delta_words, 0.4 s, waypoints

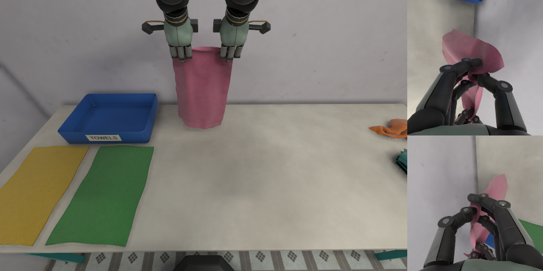R 83 233 587, -1 82 57, 1 57 -82, 0, tips 0 -2 142, 23 -4 142, 0 14 148, -23 -1 142. L -69 233 586, -1 82 57, -1 -57 82, 0, tips 0 2 142, 23 3 142, 0 -15 149, -23 0 143. Base. Head 0 48. Camera 665, 0 75 67, 100 0 0

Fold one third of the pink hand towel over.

R down 11 away 48 tipaway 1t500517490i500500500m500481493r500497499 L down 11 away 49 tipaway 1t500484491i500501498m500522492r500504498 B500500500 E500502
